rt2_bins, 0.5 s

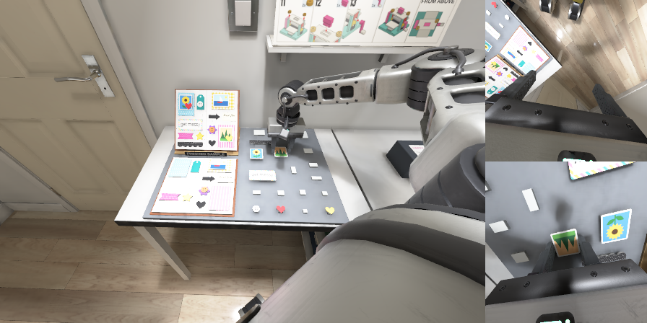R 430 -438 832, 0 0 -100, 60 80 0, 45. L 388 110 1228, 0 0 -100, 0 100 0, 110. Base. Head -35 46. Camera 106 -46 1282, 57 -40 -72, -57 -82 0

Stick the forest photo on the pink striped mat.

0 126 143 142 128 128 128 164 128 128 128 128 128 128 0 128 128 128 128 128
